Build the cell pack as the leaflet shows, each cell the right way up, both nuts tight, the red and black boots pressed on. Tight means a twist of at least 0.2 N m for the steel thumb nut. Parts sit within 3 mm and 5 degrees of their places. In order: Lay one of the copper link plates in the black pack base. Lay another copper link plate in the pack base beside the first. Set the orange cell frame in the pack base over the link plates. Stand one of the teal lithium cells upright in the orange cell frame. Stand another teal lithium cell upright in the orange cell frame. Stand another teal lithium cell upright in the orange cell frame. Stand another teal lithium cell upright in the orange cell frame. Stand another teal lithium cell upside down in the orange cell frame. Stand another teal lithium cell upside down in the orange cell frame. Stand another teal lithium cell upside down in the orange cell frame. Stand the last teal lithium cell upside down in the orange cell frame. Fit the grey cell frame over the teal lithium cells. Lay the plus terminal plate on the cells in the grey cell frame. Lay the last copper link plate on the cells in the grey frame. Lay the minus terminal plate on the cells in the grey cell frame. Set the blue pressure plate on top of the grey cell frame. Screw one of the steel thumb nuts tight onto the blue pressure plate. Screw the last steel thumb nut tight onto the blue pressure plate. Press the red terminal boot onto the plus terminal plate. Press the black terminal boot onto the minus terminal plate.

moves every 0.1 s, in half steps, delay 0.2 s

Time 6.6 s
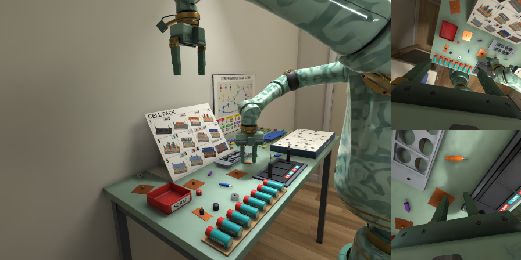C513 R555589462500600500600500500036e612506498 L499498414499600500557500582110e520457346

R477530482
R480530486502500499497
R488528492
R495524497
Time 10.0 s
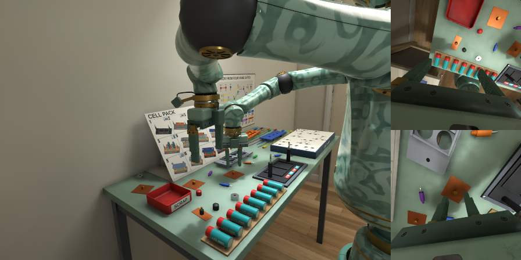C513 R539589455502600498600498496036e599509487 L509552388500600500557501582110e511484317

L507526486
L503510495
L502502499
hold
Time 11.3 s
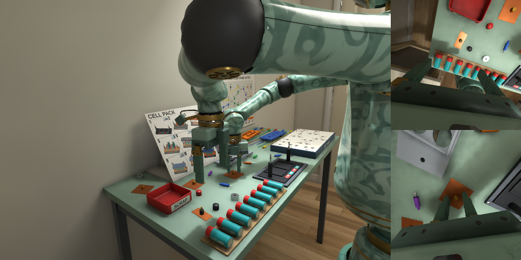C513 R539597455502600499600498497030e598513485 L511563382500600499557501582110e512490313

hold
hold
R502498499500500500473
hold
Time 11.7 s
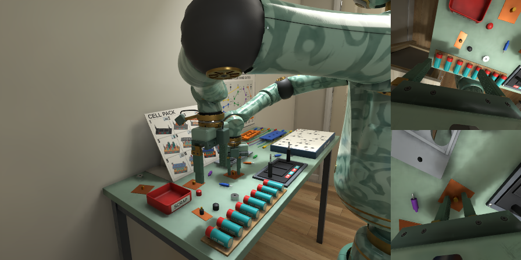C513 R539599455502600499600498497027e598514484 L511563382500600499557501582110e512490313

hold
hold
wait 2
R501478502
R500460506
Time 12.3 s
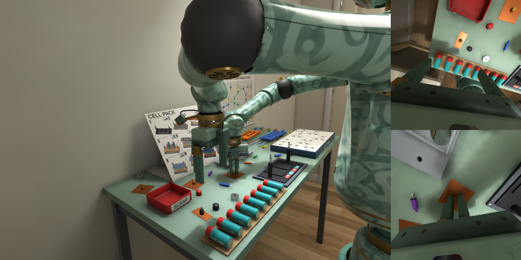C513 R539599455502600499600498497011e598514484 L511563382500600499557501582110e512490313

R497454524
R499456540500498500500
R509456545501496502500
R527456538501494502500
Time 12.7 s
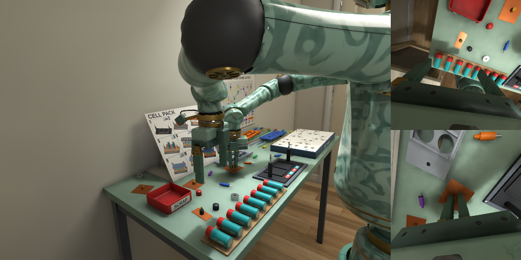C513 R539591458502600499600498497011e599510486 L511563382500600500557501582110e512490313

R555458519500494500500
R579458501500494500500
R594462484502494499500
R602468472502494499500e556480539
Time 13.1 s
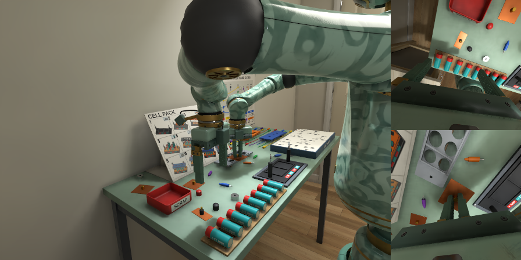C513 R547582464500600500600500502011e606503494 L511563382500600499557500582110e512490313

R604478465
R600488463
R585508467
R569532473499500498500
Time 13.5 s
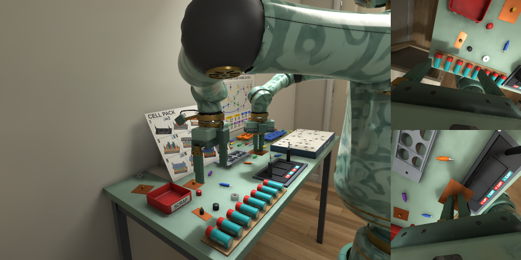C513 R567576459500600501600500505011e618498503 L511563382500600500557500582110e512490313

R547556481
R526566491
R512558495
R503544497
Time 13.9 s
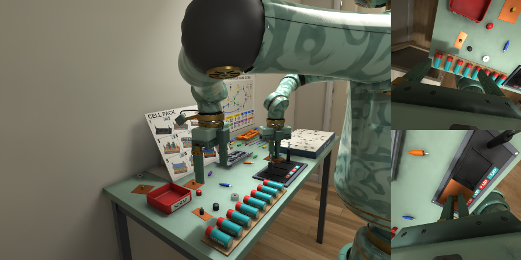C513 R580585454501600500600499505011e624502505 L511563382500600499557501582110e512490313

R500522500
R502506499
hold
hold
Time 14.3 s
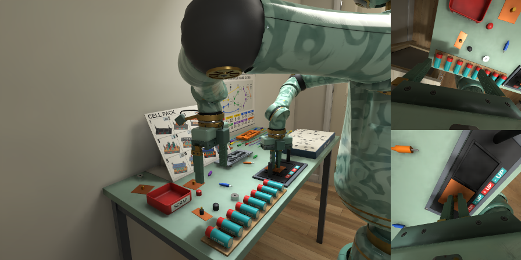C513 R581592453501600500600499505011e623508504 L511563382500600499557501582110e512490313

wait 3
R502500499500498500500
R503502497499496498500
R506504495
R506506495
R506504498500502500500
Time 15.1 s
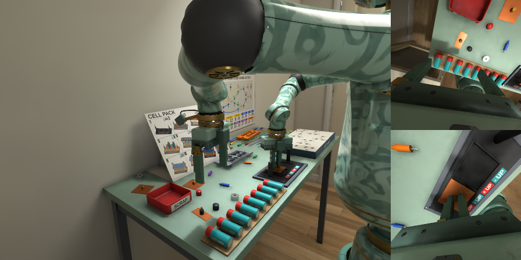C513 R581593453501600500600499506011e623508504 L511563382500600499557501582110e512490313

R503502500
R502502499
R500504500
R500504500
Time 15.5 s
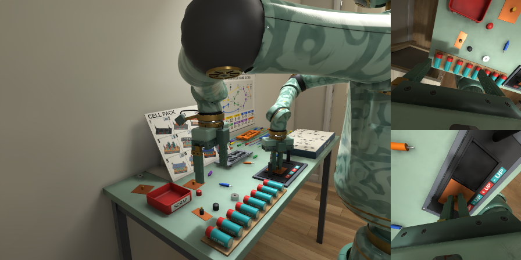C513 R582594452501600499600499506011e623509504 L511563382500600499557501582110e512490313

R500504500
hold
R502502499
R502502499
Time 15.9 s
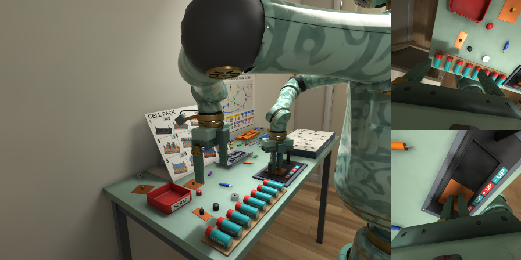C513 R582595452501600499600499506011e623510504 L511563382500600499557501582110e512490313

R500504500
R500502500
hold
hold
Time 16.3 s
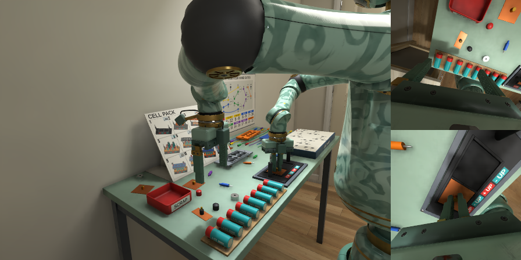C513 R582596452501600499600499506011e623510504 L511563382500600499557501582110e512490313

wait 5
R500500500500500500511
hold
hold
R502498499
R503486500501500502500 L490498503500500500492
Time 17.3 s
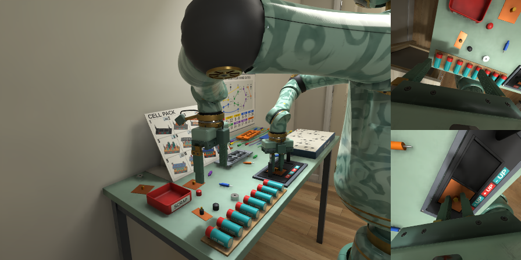C513 R582596452501600499600499506022e623510504 L511563382500600499557501582110e512490313

R501466502 L471496512
R504454515501500502500 L446494522500498500485
R511456535 L423494533
R522460560 L409492541501496502484
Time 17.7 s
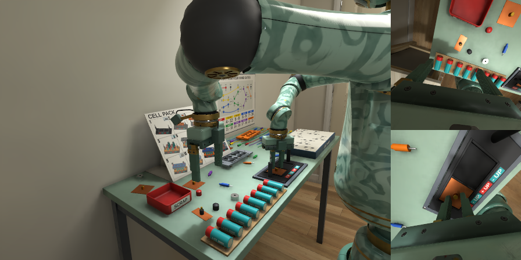C513 R582592453500600500600500506022e623508504 L508563383500600499557501582102e511490314

R530460582 L403490543
R535460594 L401490541501496502484
R536460598 L401490541501494502500
R536460598 L403492540501496502487
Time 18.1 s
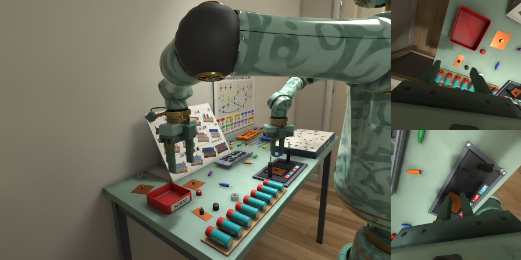C513 R587582467500600500600500506022e636501510 L488561393500600500555500583058e509491324

R536458598 L409492538501498502500
R536458598 L424492530501498502494
R534458599 L446494522
R534460597 L469496513
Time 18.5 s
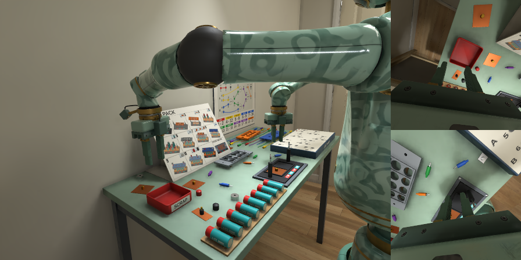C513 R595574488500600500600500506022e656494512 L468560401501600500553500585036e508493340

R532462591 L487500506
R528468573
R520476554
R511486532 L500498497
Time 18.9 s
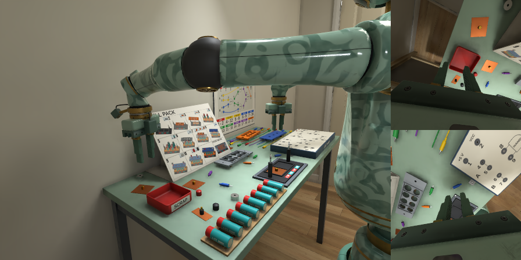C513 R601566505499600500600501506022e671492511 L462559403501600500552500585036e509496349

hold
hold
R502500499
hold
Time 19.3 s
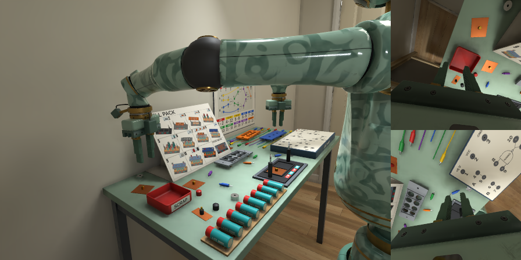C513 R604563513500600500600500506022e675492510 L462559403500600500552500585036e509495349

B501499500
B504498500
B508496500
B511494500
B515491500
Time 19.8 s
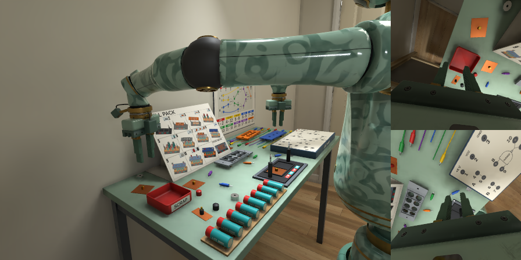C513 R604563514500600500600500506022e674492511 L462559404500600500552500585036e509495349

B518489500
B521488500
B523487500
B524487500
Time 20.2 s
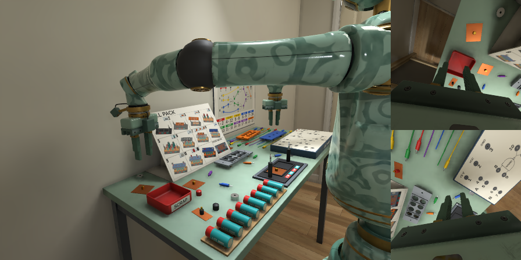C513 R601563520500600500600500506022e672492517 L459559410500600500552500585036e506495356

B524487501
B524487501
B523487500
B521488500
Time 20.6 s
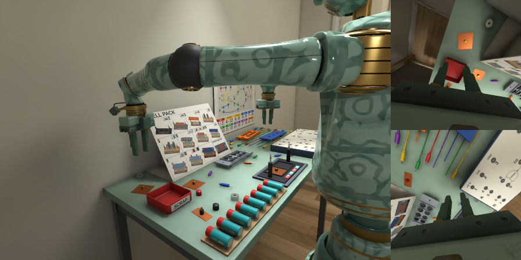C513 R596563529500600500600500506022e666492527 L454559419500600500552500585036e501495366

B519489500
R502498499 L502498499 B516491500
B512493500
B508495500
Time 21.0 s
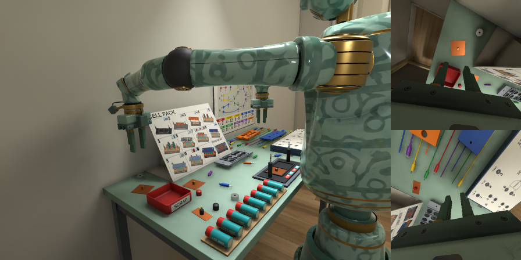C513 R591563540500600500600500506022e662492537 L449559430500600500552500585036e496495375

B505497500
hold
hold
hold
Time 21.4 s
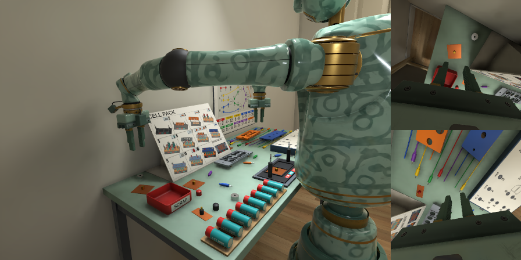C513 R589563544500600500600500506022e660492541 L448559434500600500552500585036e495495380

hold
hold
L502522499
L500546497
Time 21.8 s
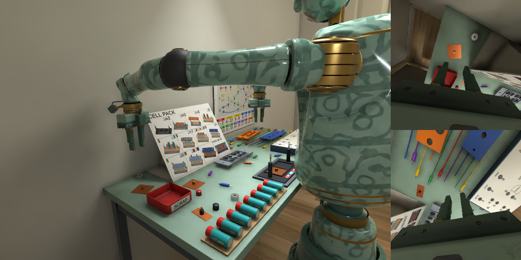C513 R589563544500600500600500506022e660492541 L447559434500600500552500585036e495495380

L502572496
L502590499
L503596497
L502588496
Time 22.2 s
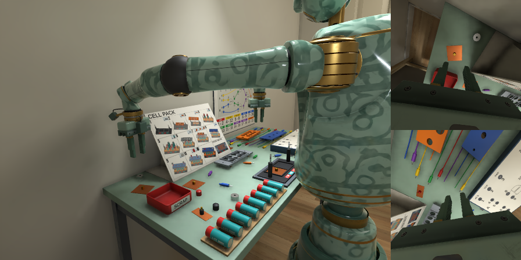C513 R589563544500600500600500506022e660492541 L447566434500600500552500585036e495500380

L500568497
L500546500
L501522502
hold
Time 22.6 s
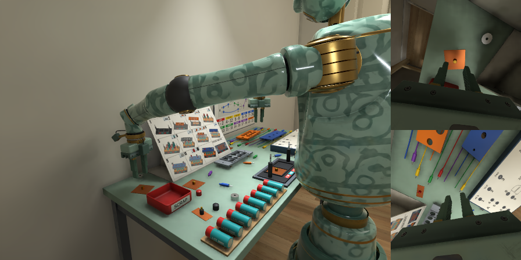C513 R589563544500600500600500506022e660492541 L448587433501600500552500585036e497511384

hold
hold
hold
hold
hold
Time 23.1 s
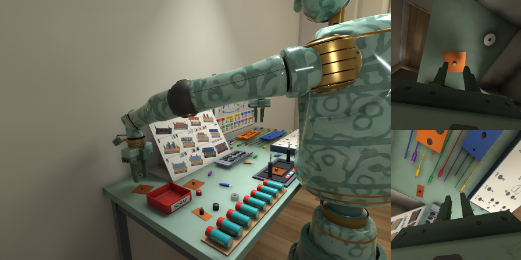C513 R589563544500600500600500506022e660492541 L448590433500600500552500585036e497513385

L502498499
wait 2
L503512495499500498497
L506526492497500497494
L505530493
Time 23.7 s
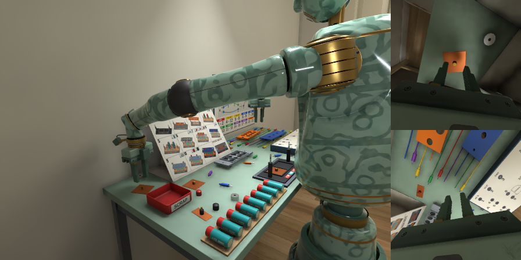C513 R589563544500600500600500506022e660492541 L448590433500600500552500585036e497513385

L503528497
L503524497
L502520499
hold
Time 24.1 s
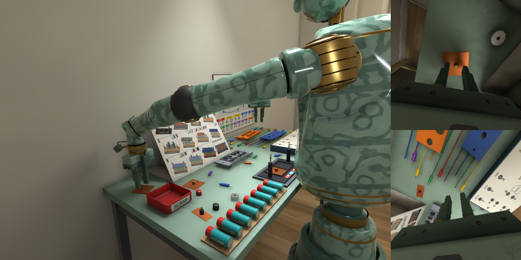C513 R589563544500600500600500506022e660492541 L449595432502600499552500585030e498516387

L500502500500500500497
L500498500501500502497
L500498500501500502473
hold
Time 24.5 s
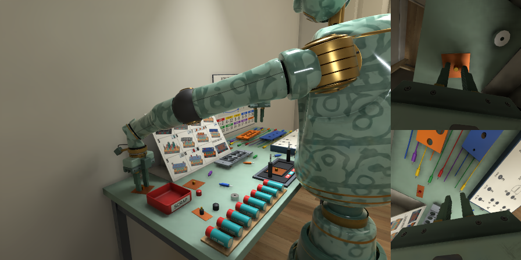C513 R589563544500600500600500506022e660492541 L449598432502600499552500585027e499518388

hold
hold
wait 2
L502476499
L504450499500502500500e482462479
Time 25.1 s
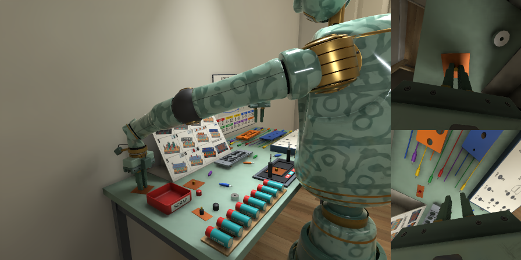C513 R589563544500600500600500506022e660492541 L449598432501600499552500585011e499518387

L511422501499504498500
L524408503499510498500
L545412509500518500500
L564428514500526500500
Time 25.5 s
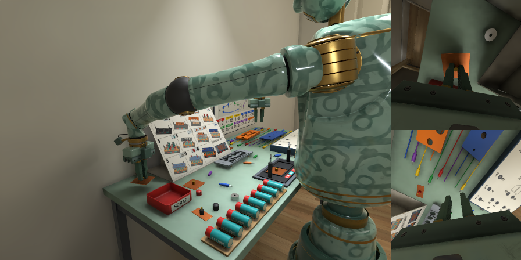C513 R589563544500600500600500506022e660492541 L450586432501600499554500584011e496511383

L582452517499532498500
L592476519500536497500
L597492523500538497500
L597500523502538499500e499490496
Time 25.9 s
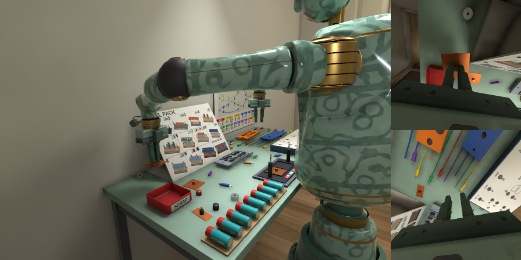C513 R589563544500600500600500506022e660492541 L464573436500600499570501571011e494501373

L596504524500540500500
L599506524499540498500
L597506523500538497500
L597506523502538499500
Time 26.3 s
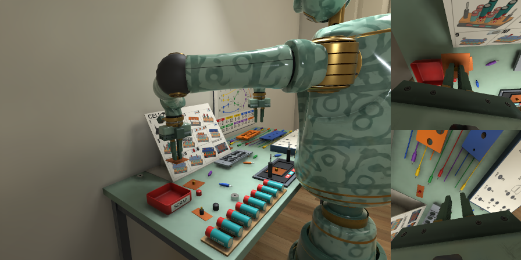C513 R589563544500600500600500506022e660492541 L484574440500600499587501549011e494499372

L596504524502538499500
L596504524500538500500
L596504524500540500500
L595504522500540500500
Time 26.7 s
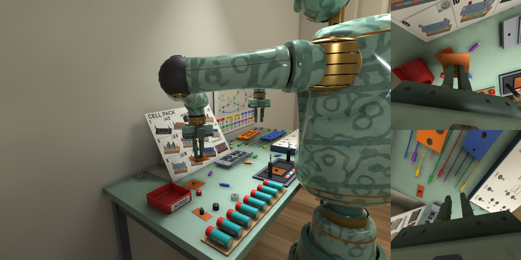C513 R589563544500600500600500506022e660492541 L502575445500600499597500526011e494499376

L596504521502538499500
L595504522502538499500
L596504524502538499500
L596504524500538500500
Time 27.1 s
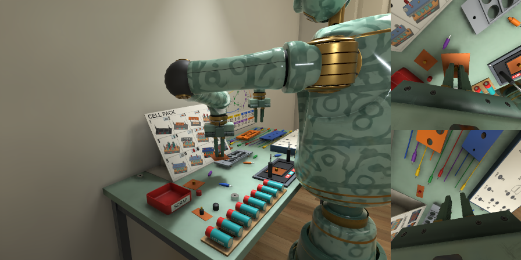C513 R589563544500600500600500506022e660492541 L523576450500600500600500497011e496501386

L595506522500538500500
L595504522500538500500
L596504521502538499500
L595504522502538499500
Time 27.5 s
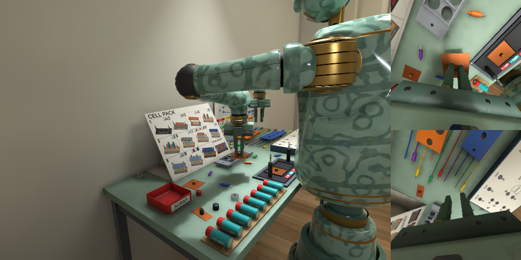C513 R589563544500600500600500506022e660492541 L546577455500600500594500466011e501503400

L595504522502538499500
L593504524500538500500
L595504522500538500500
L595504522502538499500
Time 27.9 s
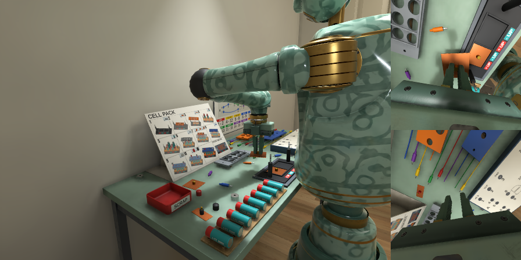C513 R589563544500600500600500506022e660492541 L566579460500600500581500441011e510505414

L589510522502536499500
L576518519502532499500
L557534515502524499500
L536548509502514499500e533548511
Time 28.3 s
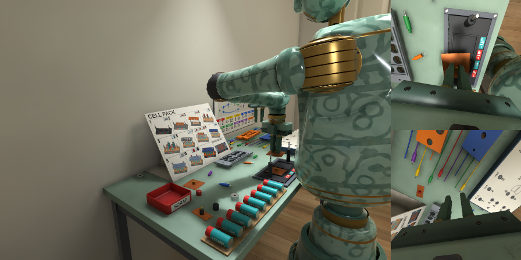C513 R589563544500600500600500506022e660492541 L585581465500600500562500421011e524508427

L518548503500506500500
L506540500
L500522500
hold
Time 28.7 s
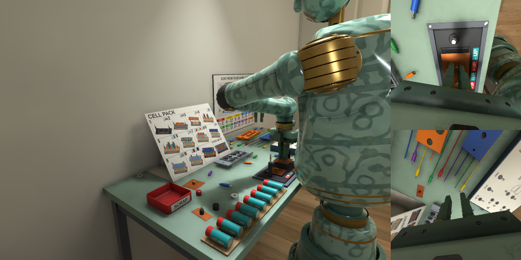C513 R589563544500600500600500506022e660492541 L592590466500600500554500416011e532517431

L500500497
hold
hold
hold
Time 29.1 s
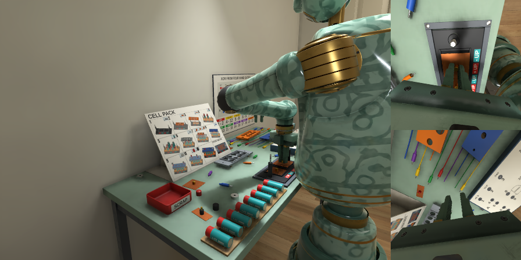C513 R589563544500600500600500506022e660492541 L592592466500600500554500416011e532519431

hold
L500500500501500502500
L501502502501498504500
L501504502
L504504502500500500500
L503504500
hold
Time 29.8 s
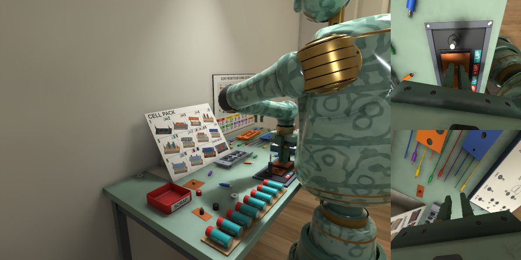C513 R589563544500600500600500506022e660492541 L592593466498600500555501416011e533519431

L500502500
L500504500
L502504499
L502504499
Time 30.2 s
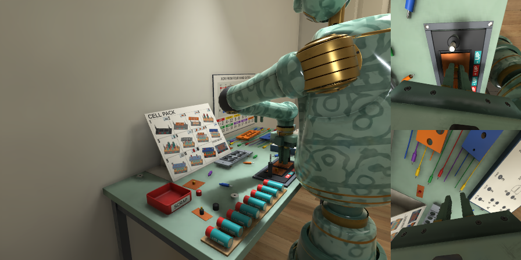C513 R589563544500600500600500506022e660492541 L593593467499600500555501416011e534519431

hold
L500502500
L499504498
L499504498
